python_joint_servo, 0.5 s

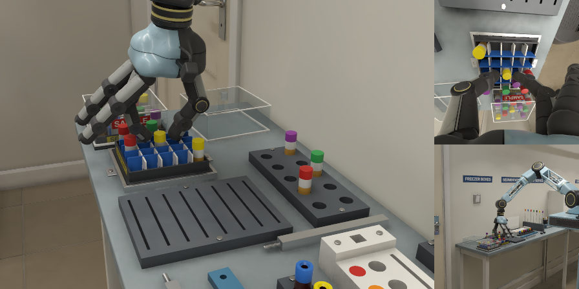R joints 25 60 51 108 -54 43 -122, 649 183 67, -8 14 -99, -100 4 9, 27, tips 0 -26 176, 30 121 160, 0 24 178, -30 120 161. Torso joints 591. Camera 439 -536 370, 36 84 -41, 92 -39 1
arm.servo_j([0.430, 1.047, 0.895, 1.893, -0.948, 0.751, -2.129])
arm.gripper.move(0.027)
arm.move_thumb(0.000, -0.026, 0.176)
arm.move_index(0.030, 0.121, 0.160)
arm.move_middle(0.000, 0.024, 0.178)
arm.move_ring(-0.030, 0.120, 0.161)
torso.move(0.591)

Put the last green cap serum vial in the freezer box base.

arm.servo_j([0.468, 1.018, 0.918, 1.848, -0.890, 0.796, -2.140])
arm.gripper.move(0.028)
arm.move_thumb(0.000, -0.027, 0.176)
arm.move_index(0.030, 0.125, 0.156)
arm.move_ring(-0.030, 0.124, 0.158)
